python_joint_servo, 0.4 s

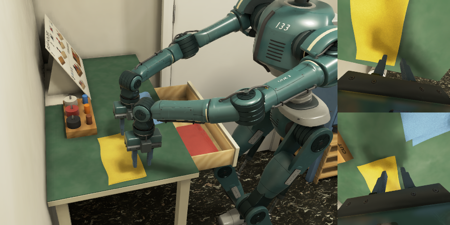R joints 68 0 -69 38 59 -82 -55, 605 -55 817, 5 1 -100, -100 1 -5, 37. L joints 75 14 -91 50 -100 75 -53, 599 124 815, 5 -1 -100, -100 0 -5, 37. Torso joints 400. Base. Camera 798 952 1583, -27 -79 -55, -95 30 4
right.servo_j([1.181, 0.003, -1.202, 0.658, 1.024, -1.425, -0.955])
right.gripper.move(0.037)
left.servo_j([1.304, 0.244, -1.588, 0.870, -1.742, 1.301, -0.922])
left.gripper.move(0.037)
torso.move(0.400)
base.move(0.000, 0.000, 0.000)

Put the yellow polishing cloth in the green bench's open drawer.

right.servo_j([1.168, -0.013, -1.208, 0.622, 1.013, -1.401, -0.966])
left.servo_j([1.284, 0.232, -1.592, 0.839, -1.747, 1.278, -0.936])
